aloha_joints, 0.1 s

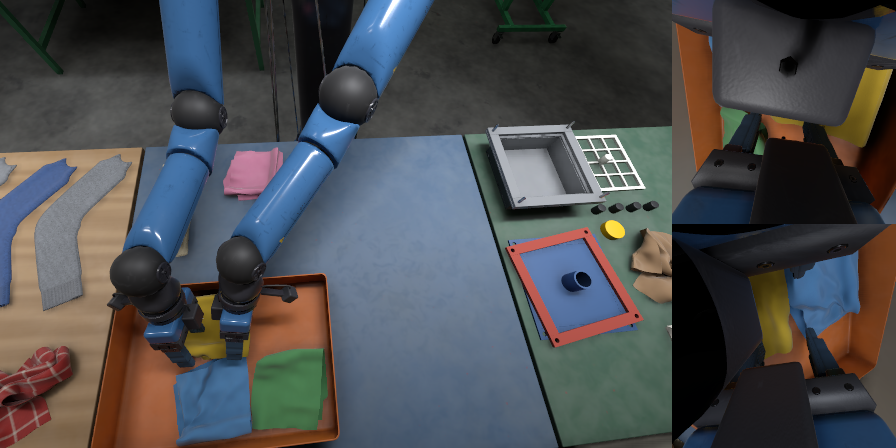R joints 4 34 66 6 -75 -98, 728 -241 45, 44 7 -90, 90 4 44, 60. L joints -32 53 29 -8 -52 -55, 716 -150 45, 48 -17 -86, -87 -4 -48, 60. Torso joints 642. Base. Camera 738 10 704, -39 5 -92, 0 100 6
[-0.556, 0.928, 0.503, -0.142, -0.910, -0.963, 0.64, 0.073, 0.593, 1.156, 0.104, -1.304, -1.706, 0.64, 0.642, 0.000, 0.000, 0.000]

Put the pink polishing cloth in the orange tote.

[-0.556, 0.915, 0.534, -0.157, -0.904, -0.960, 0.79, 0.071, 0.620, 1.117, 0.104, -1.292, -1.706, 0.79, 0.642, 0.000, 0.000, 0.000]
